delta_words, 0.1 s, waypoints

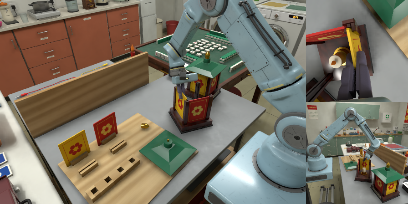R 115 509 723, 15 86 -48, -95 0 -30, 2. Base. Camera 665, -1 60 80, 100 2 0

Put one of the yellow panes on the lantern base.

R down 13 tipaway 0 close 2 B500500500
